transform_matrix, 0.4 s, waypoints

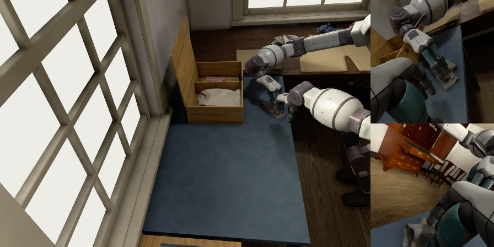R 632 52 50, -19 26 -95, -54 78 32, 16, tips 22 40 153, 30 76 154, 6 76 154. L 606 215 109, 0 0 -100, -47 88 0, 50, tips 21 -23 153, 30 -94 154, 5 -93 154. Base. Camera 829 1407 1156, 18 -72 -67, -98 -14 -11
right matrix: -0.820 -0.539 -0.191 0.632 -0.572 0.777 0.262 0.052 0.007 0.325 -0.946 0.050; gripper: 0.016; thumb: 0.022 0.040 0.153; index: 0.030 0.076 0.154; middle: 0.006 0.076 0.154
left matrix: -0.880 -0.474 0.004 0.606 -0.474 0.880 0.000 0.215 -0.004 -0.002 -1.000 0.109; gripper: 0.050; thumb: 0.021 -0.023 0.153; index: 0.030 -0.094 0.154; middle: 0.005 -0.093 0.154
base: 0.000 0.000 0.000

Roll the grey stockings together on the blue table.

right matrix: -0.822 -0.569 0.017 0.632 -0.570 0.821 -0.032 0.051 0.004 -0.036 -0.999 0.040; gripper: 0.000; thumb: 0.023 0.057 0.148; index: 0.030 0.063 0.151; middle: 0.006 0.069 0.152
left matrix: -0.880 -0.474 0.004 0.606 -0.474 0.880 0.000 0.215 -0.003 -0.002 -1.000 0.109; thumb: 0.021 -0.022 0.153
